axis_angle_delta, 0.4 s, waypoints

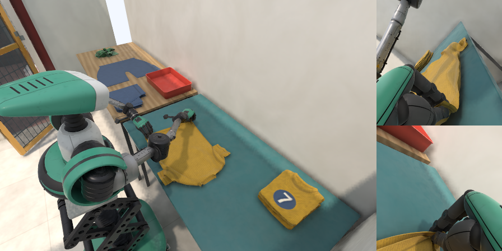R 661 212 836, 36 14 -92, 69 62 37, 0, tips 13 42 124, 21 48 125, 5 52 127, -12 47 122, -28 49 109. L 354 219 838, 22 -47 -86, -5 87 -49, 0, tips 15 -40 125, 22 -51 126, 6 -49 127, -12 -47 122, -28 -49 109. Base. Camera 96 -683 1717, 40 64 -66, 84 -54 -2

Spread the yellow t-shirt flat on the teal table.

right position: -0.8 0.2 -1.5; thumb: 0.8 3.6 -2.0; index: -0.2 -2.0 -1.0; middle: 0.0 -1.4 -0.7; ring: 0.0 0.1 0.0; little: 0.0 0.0 0.0
left position: -1.1 0.3 -1.3; thumb: 0.5 -3.8 -2.1; index: -0.3 2.1 -1.1; middle: -0.1 1.3 -0.7; ring: 0.0 0.0 0.0; little: 0.0 -0.1 0.0
base: 0.0 0.0 0.0
